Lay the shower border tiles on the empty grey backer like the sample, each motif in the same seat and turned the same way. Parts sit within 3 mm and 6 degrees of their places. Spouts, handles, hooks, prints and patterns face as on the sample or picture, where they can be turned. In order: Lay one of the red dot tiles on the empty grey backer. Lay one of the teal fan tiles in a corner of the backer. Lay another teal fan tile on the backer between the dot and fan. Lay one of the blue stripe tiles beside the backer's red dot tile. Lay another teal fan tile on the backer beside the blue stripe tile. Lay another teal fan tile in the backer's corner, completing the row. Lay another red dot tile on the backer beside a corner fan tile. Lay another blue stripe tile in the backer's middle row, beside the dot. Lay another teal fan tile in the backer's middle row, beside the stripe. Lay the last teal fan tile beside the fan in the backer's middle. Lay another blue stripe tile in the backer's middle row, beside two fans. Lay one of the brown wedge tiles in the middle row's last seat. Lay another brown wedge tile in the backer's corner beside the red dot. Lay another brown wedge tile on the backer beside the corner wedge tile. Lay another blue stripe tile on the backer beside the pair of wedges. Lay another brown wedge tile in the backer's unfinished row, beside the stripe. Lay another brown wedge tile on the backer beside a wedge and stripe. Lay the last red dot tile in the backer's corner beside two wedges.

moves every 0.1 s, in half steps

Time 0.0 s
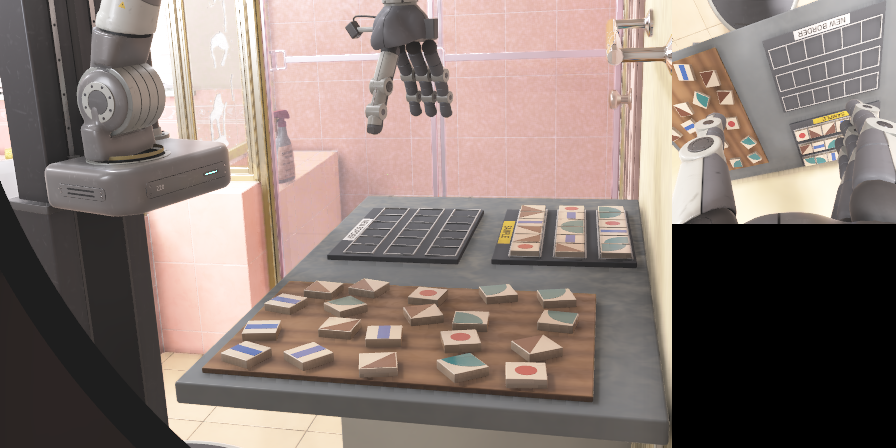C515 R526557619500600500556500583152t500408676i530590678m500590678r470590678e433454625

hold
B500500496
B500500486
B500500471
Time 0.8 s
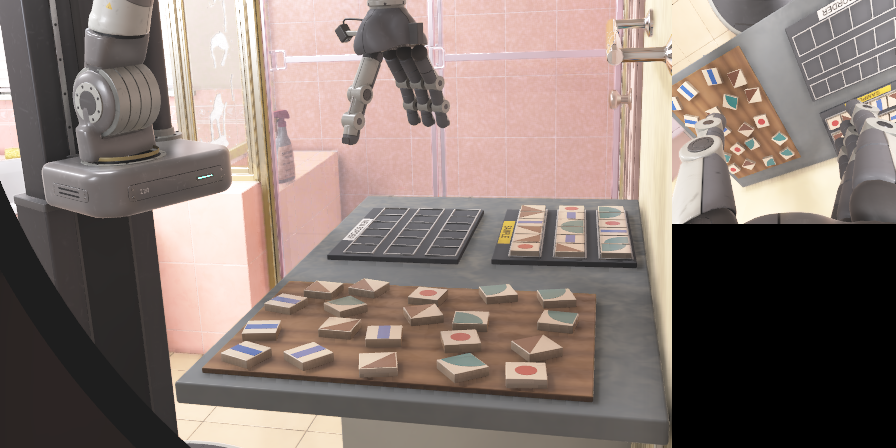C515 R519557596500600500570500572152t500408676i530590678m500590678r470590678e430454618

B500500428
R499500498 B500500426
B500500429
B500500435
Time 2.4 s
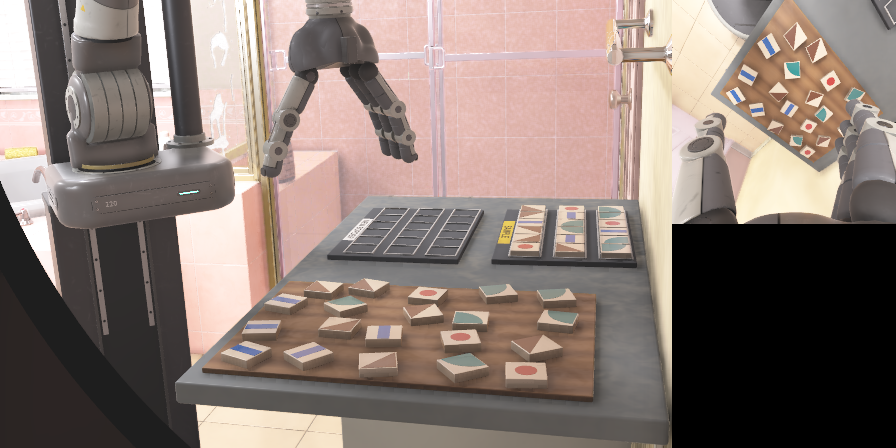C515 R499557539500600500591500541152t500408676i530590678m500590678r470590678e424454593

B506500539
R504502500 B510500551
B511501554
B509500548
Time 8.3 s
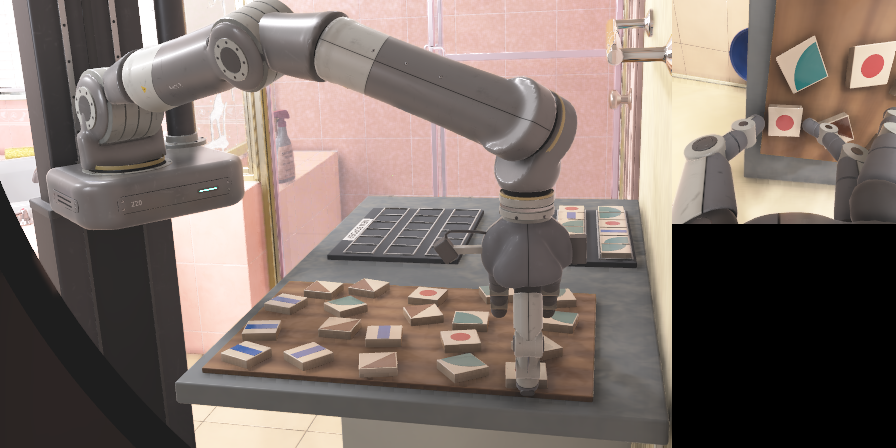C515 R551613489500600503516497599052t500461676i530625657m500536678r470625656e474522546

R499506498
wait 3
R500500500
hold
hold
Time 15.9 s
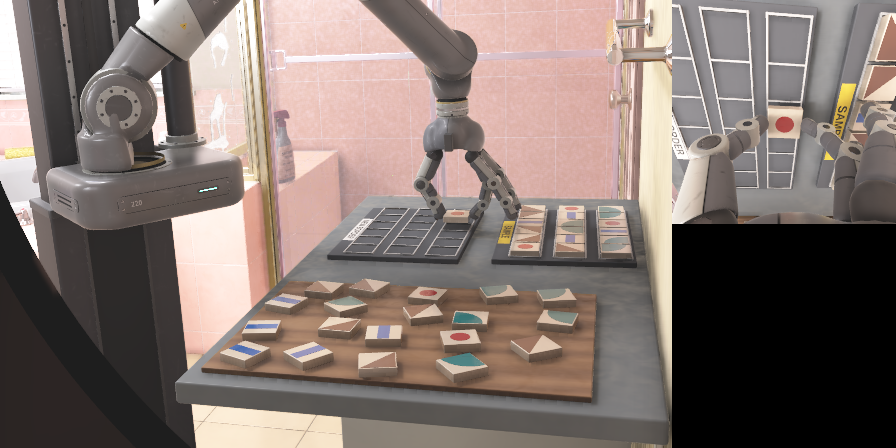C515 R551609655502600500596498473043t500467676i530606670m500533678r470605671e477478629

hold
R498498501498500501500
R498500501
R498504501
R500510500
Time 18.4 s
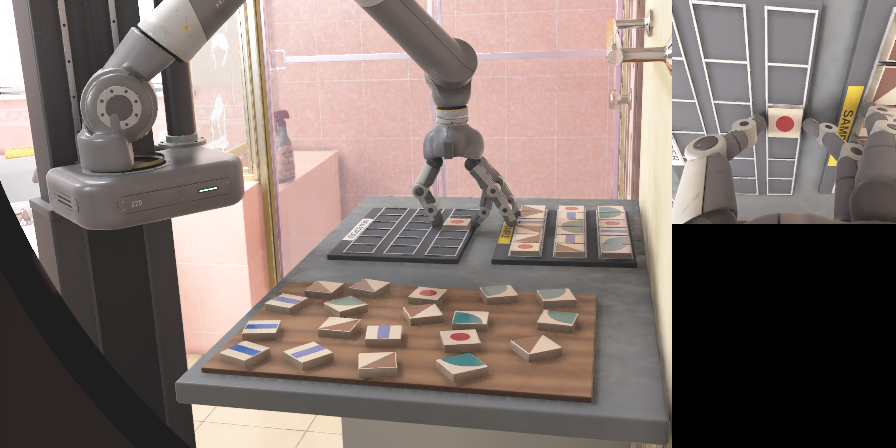C515 R551612655502600499596498473051t500462676i530606670m500536678r470605671e478480630

R500470496500502500500
R505460473500508500500t500499500i500508495r500509494
R511460446500516500500i500513492r500514491
R518470422500524500500i500513491r500515490
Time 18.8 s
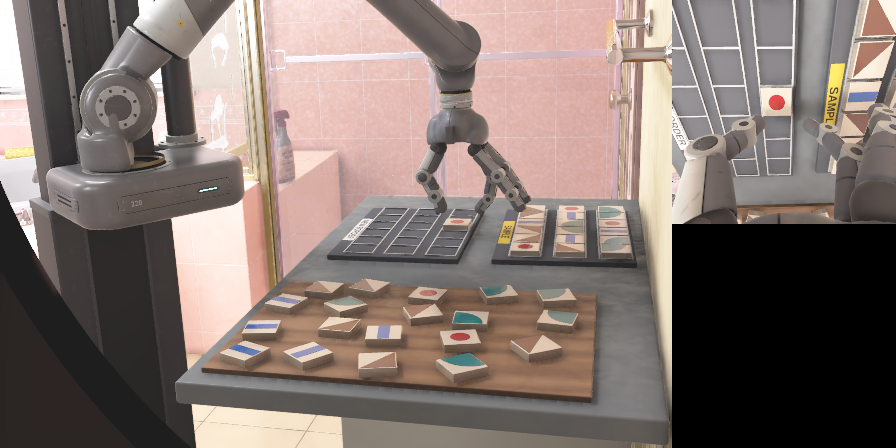C515 R552605649502600499594498467051t500462676i530612667m500536678r470613667e475476627

R519486408500530500500i500511492r500511492
R521496403500534500500i500506495r500505495
R520500401500534500500i500505496r500503497
R521502403500534500500i500505496r500503497
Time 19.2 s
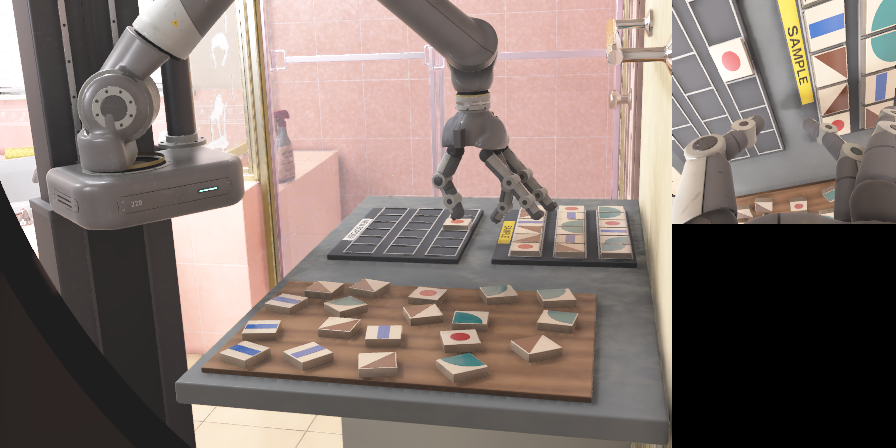C515 R557603628502600499583498445051t500462676i530622659m500536678r470622659e476476620

R521504403500534500500r500502498
R522504404500534500500
R521504403500534500500
R521504403499534498500
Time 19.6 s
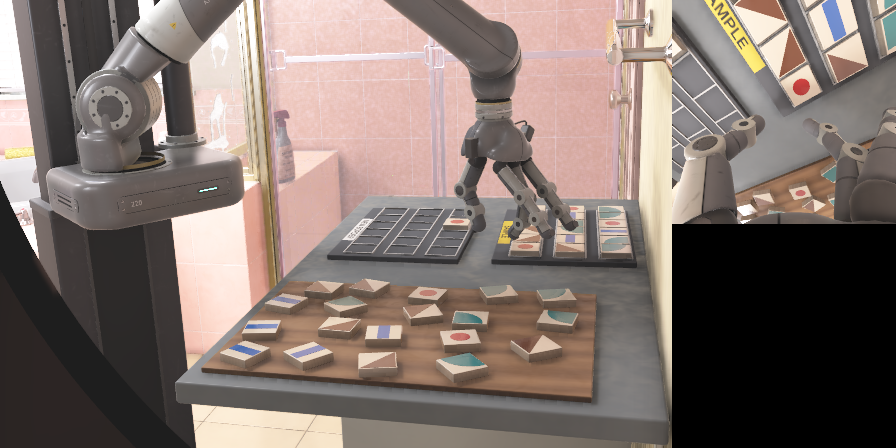C515 R562604604501600499564498423051t500462676i530624657m500536678r470624657e479479612

R520506401499534498500
R520504404500534500500
R521504403500534500500
R522504404499534498500
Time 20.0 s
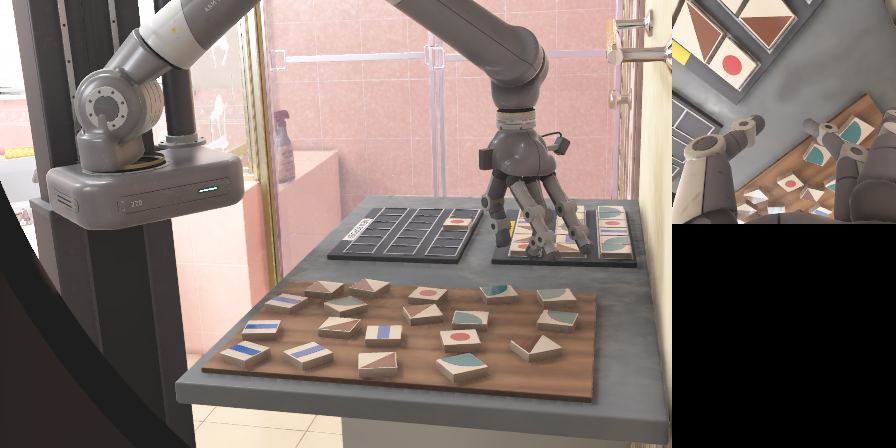C515 R567605583501600499541499409051t500462676i530624657m500536678r470624657e484485605

R521504403497534499500
R521504403498534501500
R520504404500534500500
R519504412499534498500
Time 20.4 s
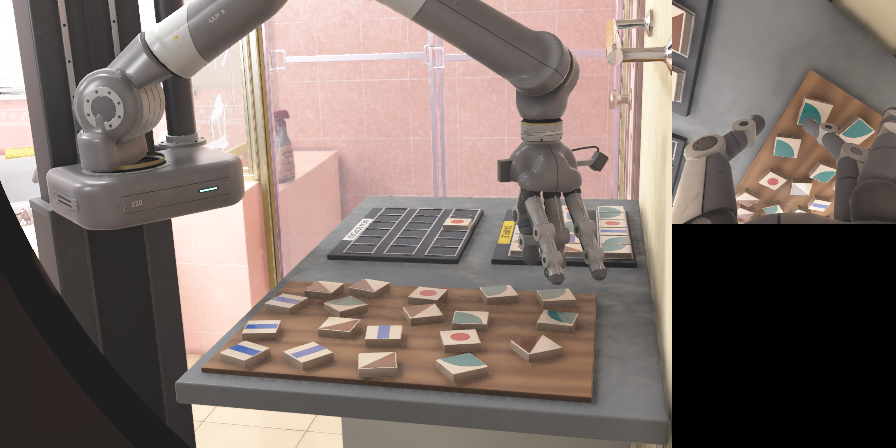C515 R571606564500600498519498402051t500462676i530625657m500536678r470624657e489493597

R517502425499532498500
R511506450499524498500
R506508472499514498500
R501506488500508500500
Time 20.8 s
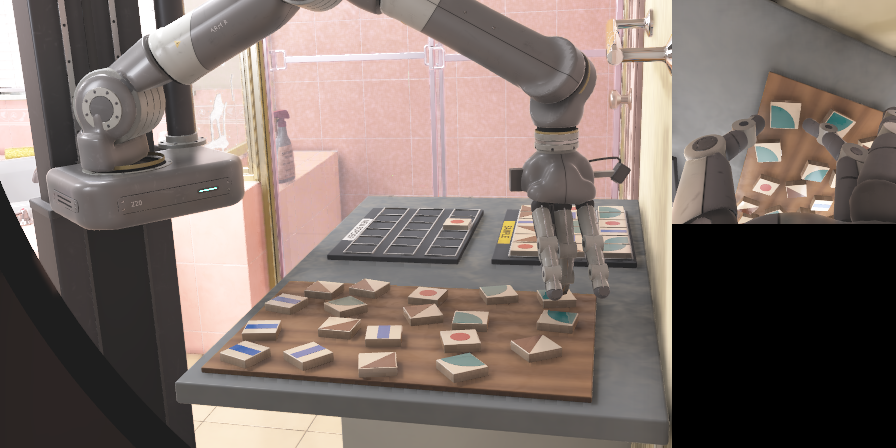C515 R574607552500600498500498400051t500462676i530625657m500536678r470624657e492500592

hold
hold
hold
R500506500
R500516500500498500500
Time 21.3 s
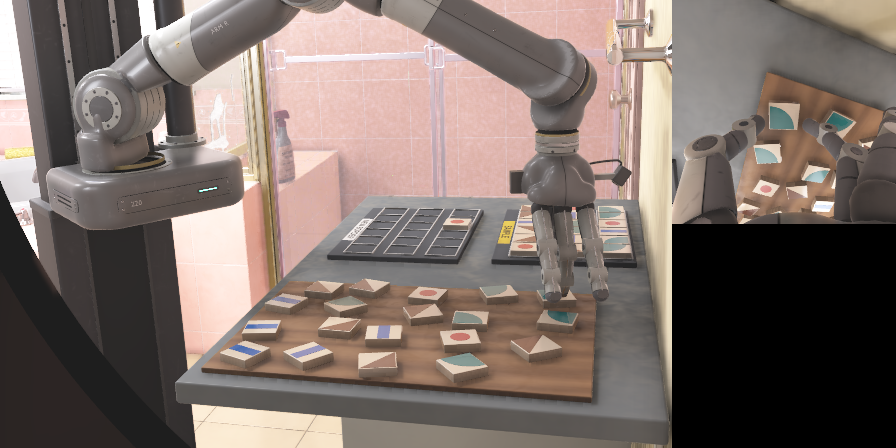C515 R574609552500600498499498400051t500462676i530625657m500536678r470624657e492500591

R500520500
R500518500
R500514500
R500510500
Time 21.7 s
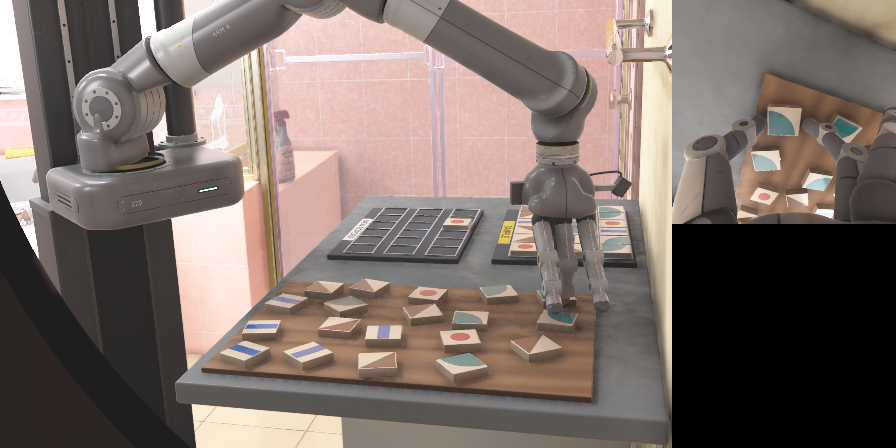C515 R574612552500600498500498400051t500462676i530625657m500536678r470624657e493502591

R500506500
R500504500
hold
hold
R498500501
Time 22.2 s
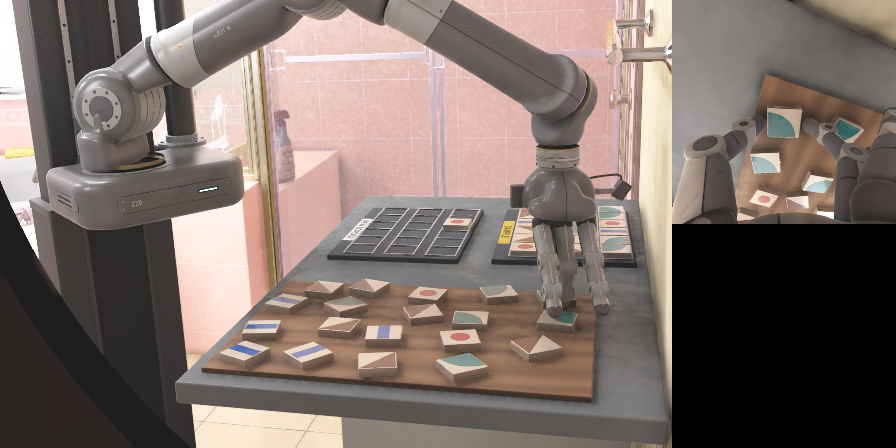C515 R574613552500600498500498400051t500462676i530625657m500536678r470624657e493503591

hold
hold
hold
Rt500505500m500494500
hold
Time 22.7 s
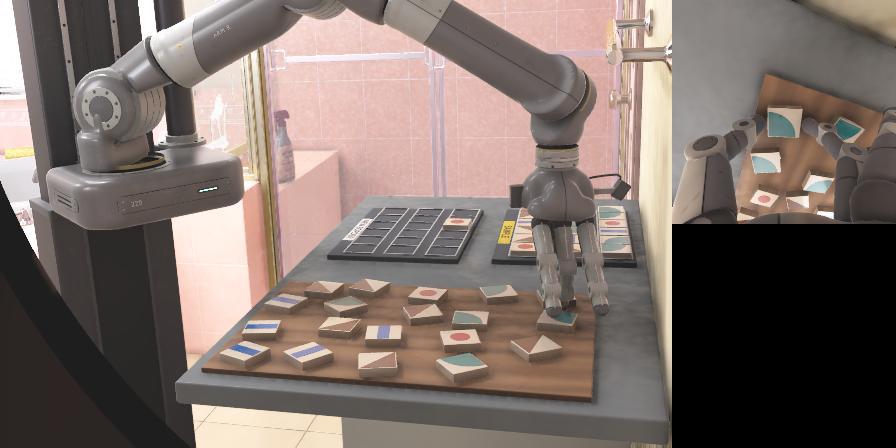C515 R574613552500600498500498400048t500463676i530625657m500534678r470624657e493503591

Rt500505500m500494500
Rt500502500m500499500
Rt500503499i500498502m500495498r500498502
Rt500504499i500494505m500493498r500495505
R500494500t500505499i500493506m500492498r500493506
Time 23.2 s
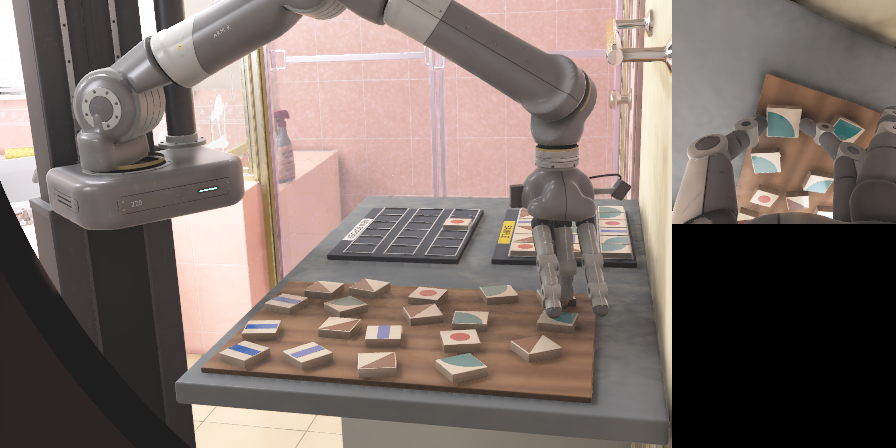C515 R574613552500600498500498400043t500465676i530621660m500531678r470622659e493503591

R500480500i500493506m500493499r500492506
R498470514499498498500i500493506r500493506
R494470547499492498500r500492506
R490478580498484501500i500497502r500493505
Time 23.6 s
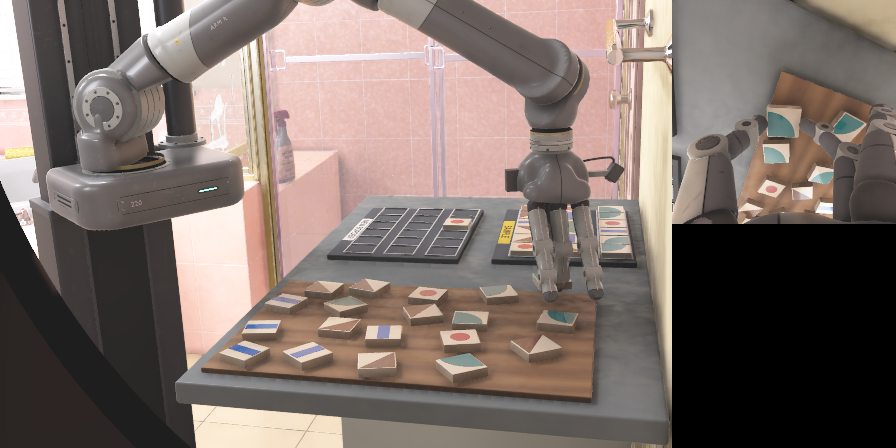C515 R573608559501600498504498400043t500465676i530614666m500531678r470612667e491498594

R489486599499476503500r500499501
R486492607501472502500
R486492607500470500500i500497502r500507495
R486494607500470500500
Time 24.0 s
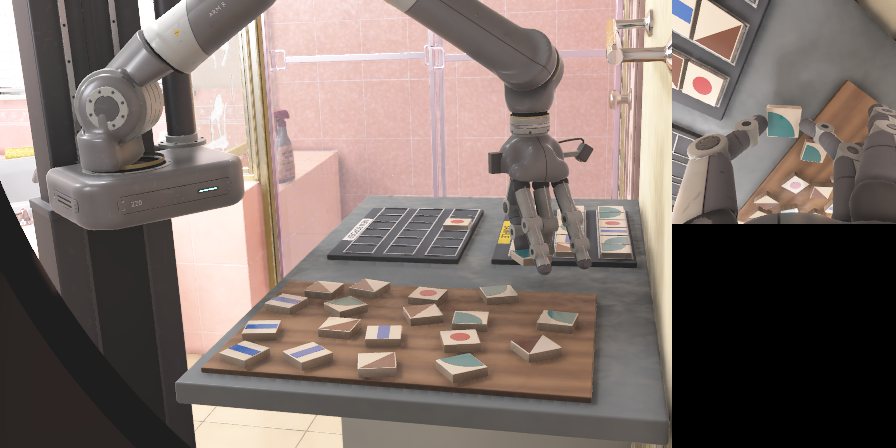C515 R570606582501600498525497403043t500465676i530612667m500531678r470612668e487489604

R488496608501468502500
R488496606501468502500
R488494608500470500500i500498501
R486494607500470500500
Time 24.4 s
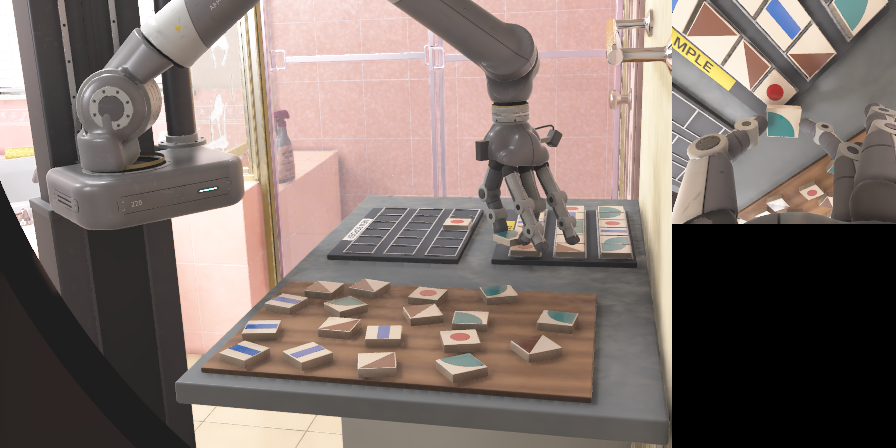C515 R568605603501600497545497411043t500465676i530610669m500531678r470610669e484484614

R487494609501470502500
R488496606501470502500i500497501
R486496607503468501500
R486494607502468499500
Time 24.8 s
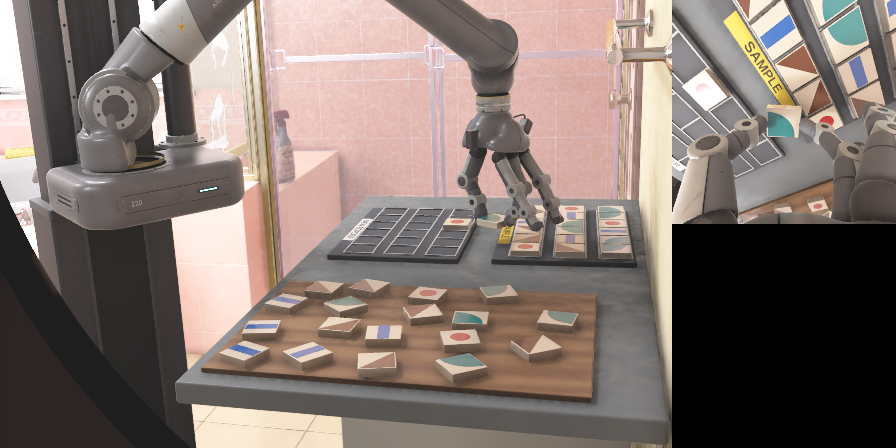C515 R564604630501600499567498426043t500465676i530606670m500531678r470610669e481482622

R488494606500470500500
R488496606500470500500
R487496609500468500500
R486496607500468500500
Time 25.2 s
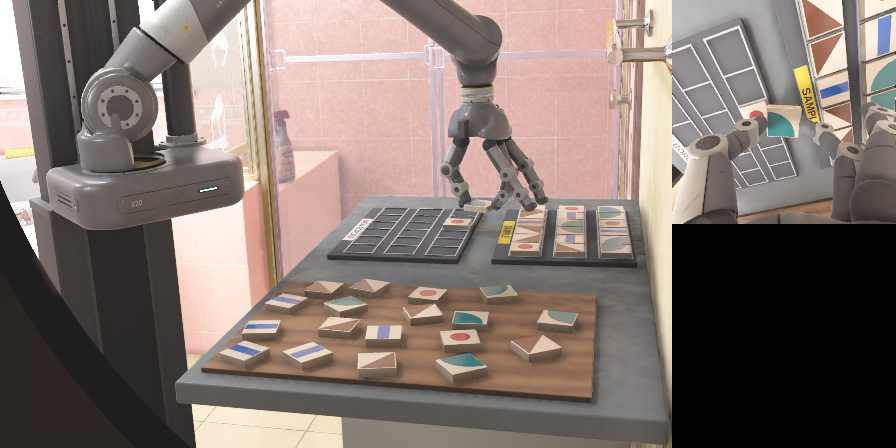C515 R561603654502600498583498444043t500465676i530606670m500531678r470610669e479481630

R486500607502470499500
R488506602503470501500
R489510597501470502500
R490518576500472500500
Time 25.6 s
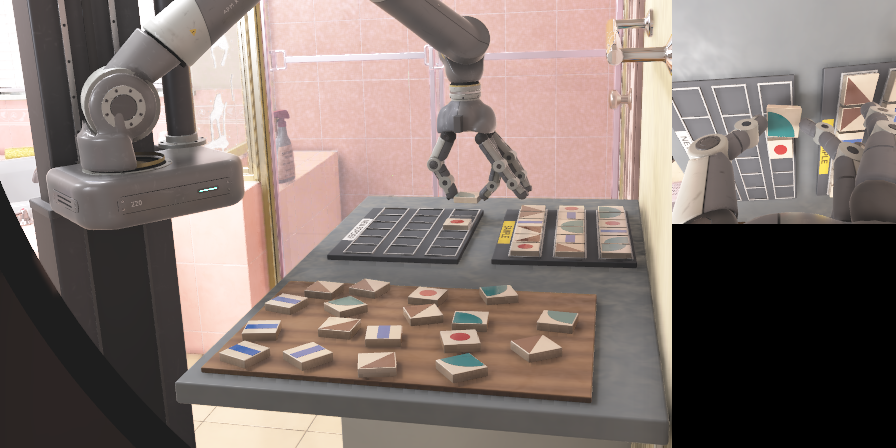C515 R559605675501600499594498465043t500465676i530606670m500531678r470610669e480485639

R493524546502480499500
R499522516502488499500
R500512504
hold
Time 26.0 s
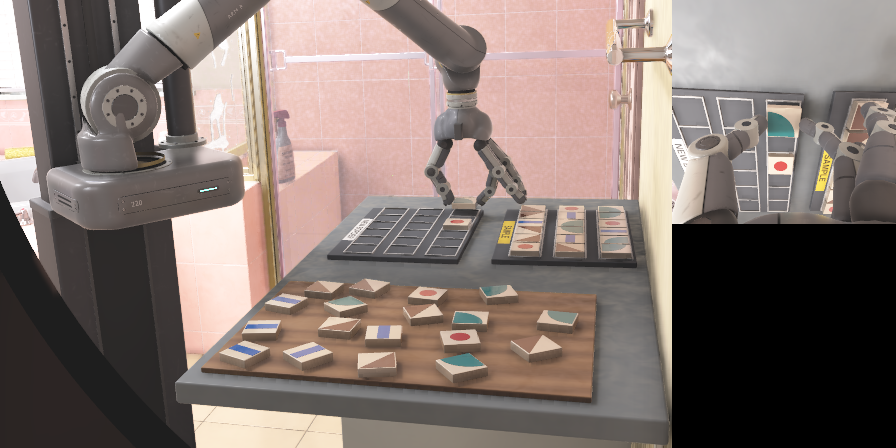C515 R558609680502600500596498473043t500465676i530606670m500531678r470610669e482488641

hold
hold
hold
R499502498
R499506498
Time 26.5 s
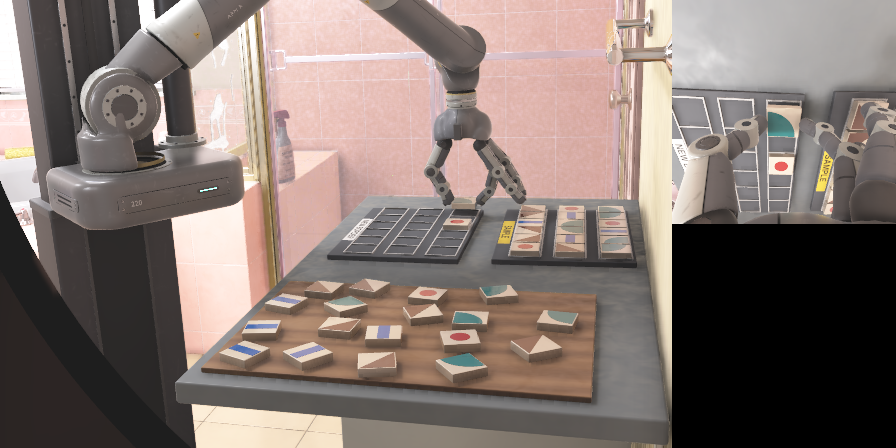C515 R558609679502600500596498472043t500465676i530606670m500531678r470610669e482488641

R501512497
R500514500
R500512500
R500510500499498498500
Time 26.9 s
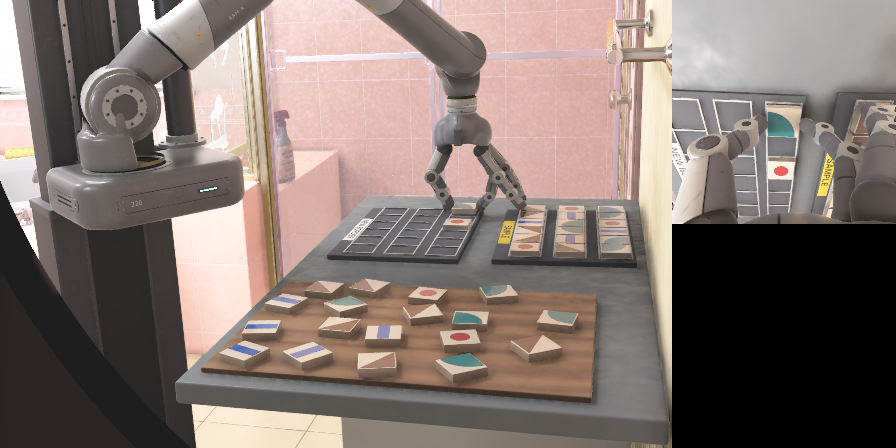C515 R558611679502600500596498472043t500465676i530606670m500531678r470610669e483489641

R500506500
R500504500500500500500
hold
hold
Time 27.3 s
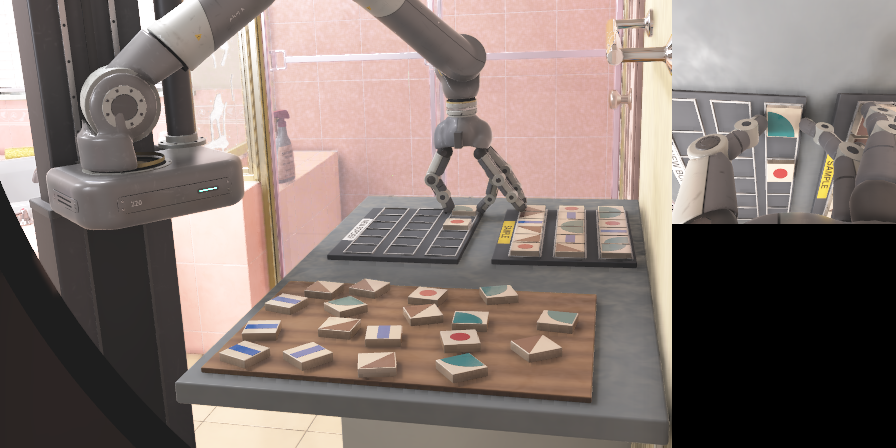C515 R558613679502600500596498473043t500465676i530606670m500531678r470610669e483490642

Rt500502499m500497499r500502499
Rt500501500m500499500r500501500
R499500498t500498500m500502500
Rt500497500m500503500
Rt500495500m500504500
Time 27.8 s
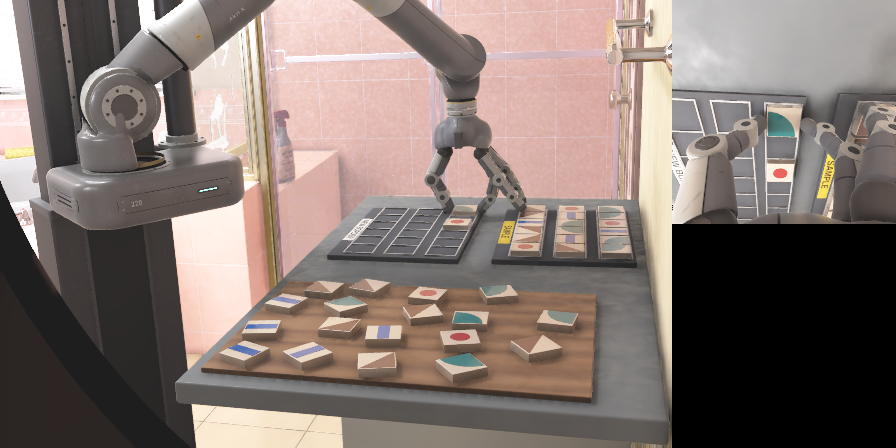C515 R558613679502600500596498473046t500464676i530606670m500533679r470610669e483490642

hold
Rt500496500
Rt500497500
Rt500497500
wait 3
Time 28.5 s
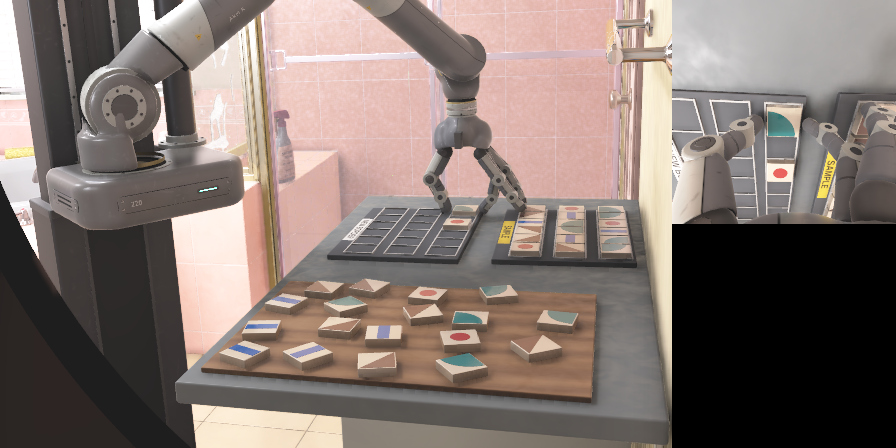C515 R558613679502600500596498473053t500459676i530606670m500536679r470610669e483490642

R498484501
R498468496
R499458471500498500500t500501501i500506496m500501500r500505496
R498458441500496500500t500502500i500511493r500507494
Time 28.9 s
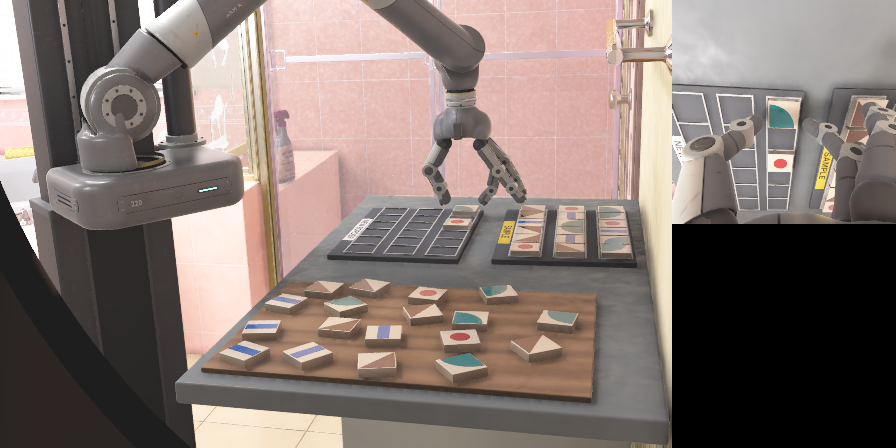C515 R558607677502600500596498474054t500459676i530607670m500536679r470610669e481486640

R497468417500494500500i500515490r500510492
R495480404498492501500i500512491r500509493e486470458
R496490397498492501500i500508494e490476456
R497496394501492502500t500501500i500505496e491480451
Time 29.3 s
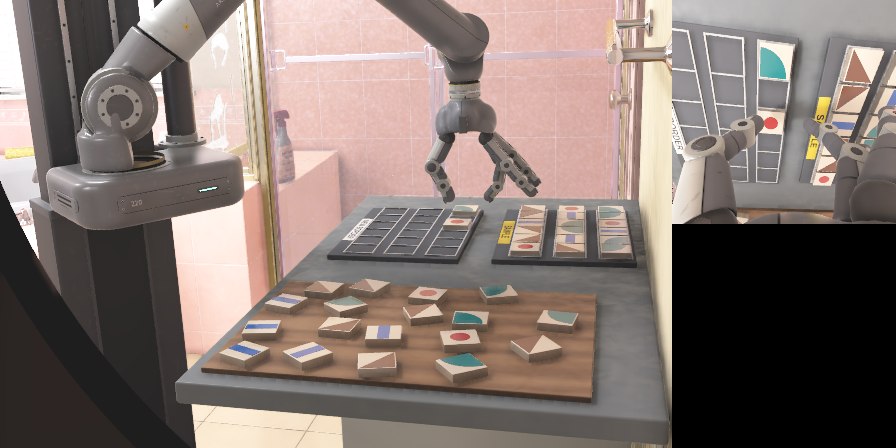C515 R557602657503600499598497479053t500460676i530622659m500537679r470616664e477479630

R497498394501492502500r500505496e493484450
R496500397500492500500r500505496e493488450
R495500398498492501500r500505496
R495500395498492501500r500505495
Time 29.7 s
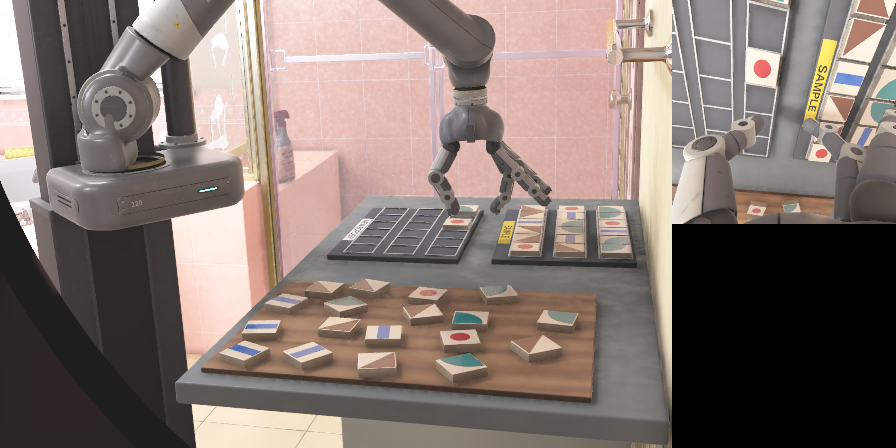C515 R557602634502600500599498485053t500461676i530625657m500537679r470621660e476476618

R497498394500492500500
R496500397500492500500
R496500397500492500500
R496500397500492500500
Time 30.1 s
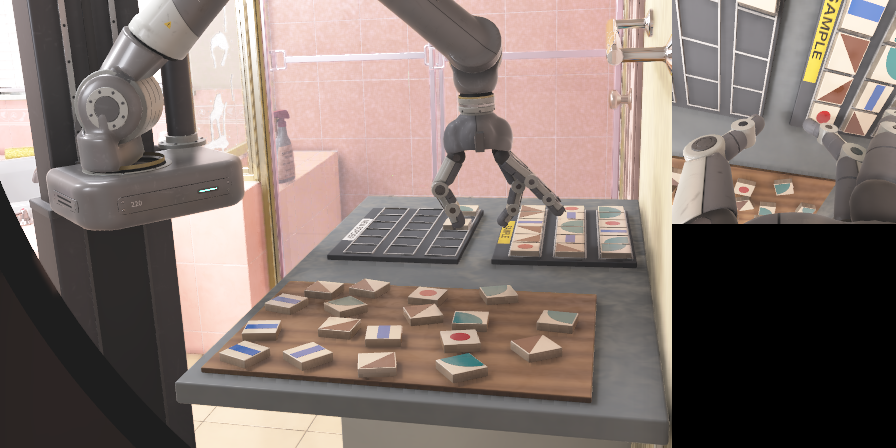C515 R556602611502600500600498492053t500461676i530625657m500537679r470624657e475475607

R495500395498492501500
R495500395498492501500
R496500397500492500500
R495500395500492500500
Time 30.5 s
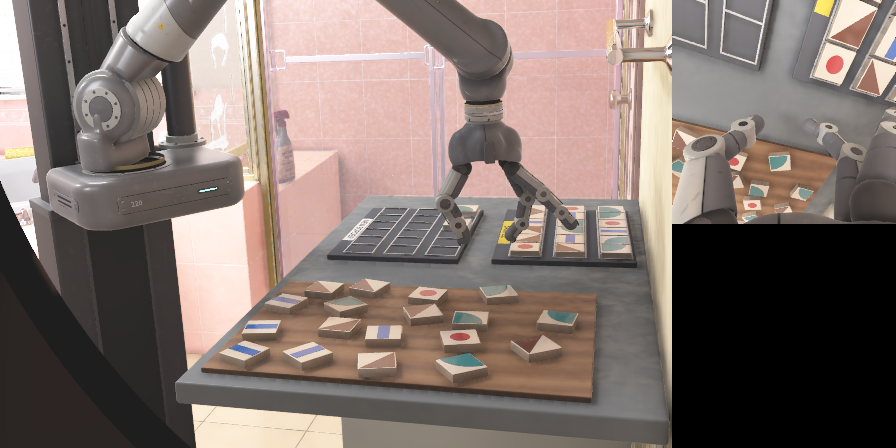C515 R556602591502600500600498497053t500461676i530625657m500537679r470625657e474476597

R495502395500492500500
R497506399500492500500
R497512408498492501500
R496516419497492499500
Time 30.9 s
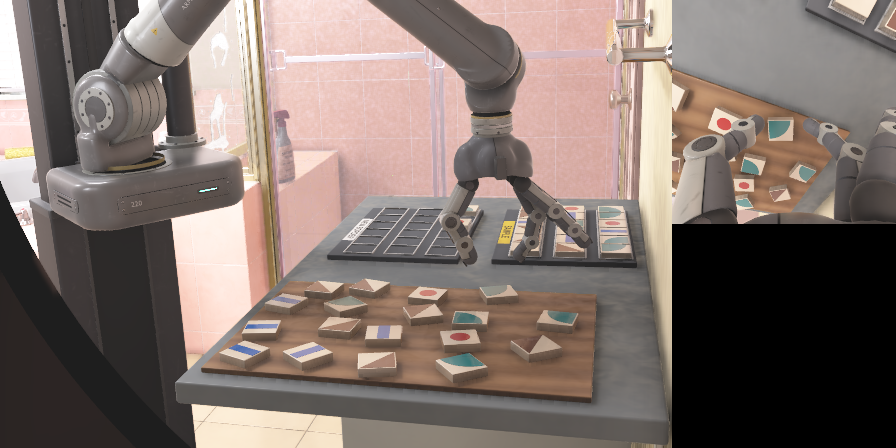C515 R555603566502600500600498505053t500461676i530625657m500537679r470625657e474480586

R497520448499494498500
R499522476
R501514493500498500500
hold
